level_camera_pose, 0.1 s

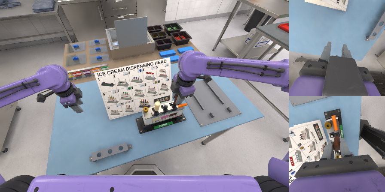R 154 470 314, 0 100 0, 29 1 -96, 24. L -320 517 299, 0 100 -1, 29 0 -96, 37. Base. Head 0 55. Camera 694, 0 82 57, 100 0 0
R539617329500600500529501404024 L420629325500600499529500404037 B500500500 E500500

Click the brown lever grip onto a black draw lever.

R539620329500600501529501404000 E500499
